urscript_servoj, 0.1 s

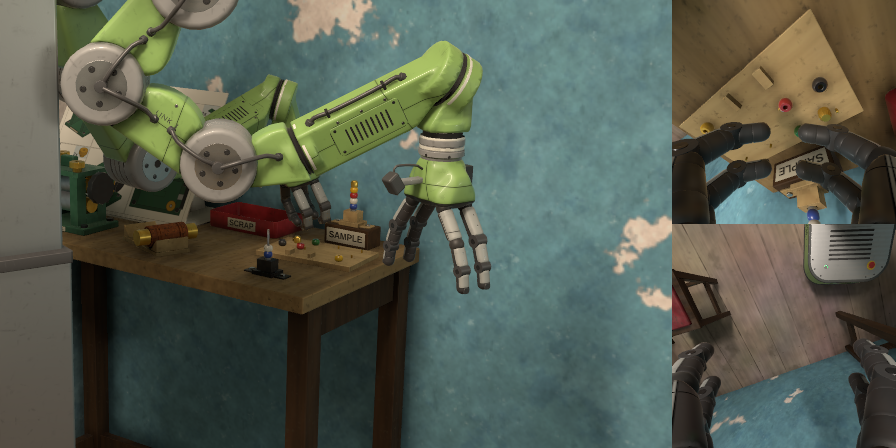R joints 33 -42 85 75 106 164 -17, 347 -370 981, 0 0 -100, 0 100 0, 126, tips 18 -74 147, 18 74 147, -18 74 147, -18 -74 147. L joints 8 14 8 90 147 118 30, 581 235 875, 28 -8 -96, 25 97 -1, 22, tips 18 19 131, 18 -19 131, -18 -18 131, -18 19 130. Torso joints 758. Base. Camera -628 -1428 1395, 59 77 -24, 80 -60 3
servoj([0.5774, -0.7261, 1.4812, 1.3064, 1.8466, 2.8609, -0.3015]) # right
rq_move(0) # right
set_thumb([0.018, -0.074, 0.147]) # right
set_index([0.018, 0.074, 0.147]) # right
set_middle([-0.018, 0.074, 0.147]) # right
set_ring([-0.018, -0.074, 0.147]) # right
servoj([0.1337, 0.2432, 0.1333, 1.5689, 2.5672, 2.0544, 0.5252]) # left
rq_move(210) # left
set_thumb([0.018, 0.019, 0.131]) # left
set_index([0.018, -0.019, 0.131]) # left
set_middle([-0.018, -0.018, 0.131]) # left
set_ring([-0.018, 0.019, 0.130]) # left
set_torso([0.758])
set_base([0.000, 0.000, 0.0000])

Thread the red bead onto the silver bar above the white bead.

servoj([0.5767, -0.7250, 1.4810, 1.3052, 1.8463, 2.8610, -0.3011]) # right
servoj([0.1341, 0.2389, 0.1277, 1.5682, 2.5760, 2.0370, 0.5340]) # left
rq_move(209) # left
set_index([0.018, -0.020, 0.131]) # left
set_middle([-0.018, -0.019, 0.131]) # left
set_base([0.000, 0.000, -0.0002])
